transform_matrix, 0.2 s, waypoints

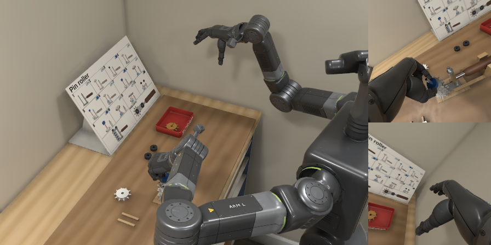R 597 -182 331, 38 -1 -92, 92 0 38, 96, tips 15 -12 123, 21 106 124, 4 106 125, -13 107 122, -28 104 102. L 456 231 121, 4 -15 -99, -96 -26 0, 13, tips 15 -27 124, 15 -65 125, 7 -45 63, -10 -42 56, -22 -42 51. Base. Camera -148 914 1100, 47 -61 -64, -78 -62 1
right matrix: -0.001 0.923 0.385 0.597 1.000 0.003 -0.005 -0.182 -0.006 0.385 -0.923 0.331; gripper: 0.096; thumb: 0.015 -0.012 0.123; index: 0.021 0.106 0.124; middle: 0.004 0.106 0.125; ring: -0.013 0.107 0.122; little: -0.028 0.104 0.102
left matrix: 0.261 -0.964 0.043 0.456 -0.952 -0.265 -0.153 0.231 0.158 -0.001 -0.987 0.121; gripper: 0.013; thumb: 0.015 -0.027 0.124; index: 0.015 -0.065 0.125; middle: 0.007 -0.045 0.063; ring: -0.010 -0.042 0.056; little: -0.022 -0.042 0.051
base: 0.000 0.000 0.000

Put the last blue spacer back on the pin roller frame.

right matrix: -0.001 0.923 0.384 0.597 1.000 0.003 -0.006 -0.182 -0.007 0.384 -0.923 0.331
left matrix: 0.269 -0.962 0.046 0.456 -0.950 -0.273 -0.150 0.231 0.157 -0.003 -0.988 0.120; gripper: 0.017; thumb: 0.016 -0.024 0.124; index: 0.015 -0.068 0.126; ring: -0.009 -0.041 0.057; little: -0.021 -0.041 0.051
base: 0.000 0.000 -0.001
